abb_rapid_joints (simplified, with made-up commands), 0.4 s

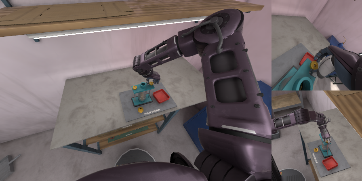R joints 115 19 -137 99 89 -80 146, 512 -162 1090, 0 0 -100, 27 -96 0, 32, tips 13 17 104, 20 61 105, 6 61 105, -8 34 56, -18 33 50. Torso joints 804. Base. Head -7 52. Camera 126 -11 1518, 62 -7 -78, -12 -99 0
MoveAbsJ [115.4,18.8,-137.4,98.7,88.7,-80.4,146.3], v10, fine, tool0;
g_MoveTo 31.7;
Set_thumb [13.2,17.1,104.4];
Set_index [19.8,61.4,105.2];
Set_middle [5.6,61.5,104.9];
Set_ring [-8.5,33.8,55.5];
Set_little [-18.0,32.7,49.9];
Set_torso [803.6];
Set_base [0.0,0.0,0.0];
Set_head [-7.0,51.6];

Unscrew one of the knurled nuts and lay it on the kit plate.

MoveAbsJ [115.8,13.3,-141.5,90.7,101.1,-81.4,151.6], v80, fine, tool0;
g_MoveTo 32.0;
Set_thumb [13.2,16.8,104.5];
Set_index [19.9,61.6,105.2];
Set_middle [5.5,61.5,104.9];
Set_ring [-8.5,33.9,55.1];
Set_little [-17.4,32.5,49.5];
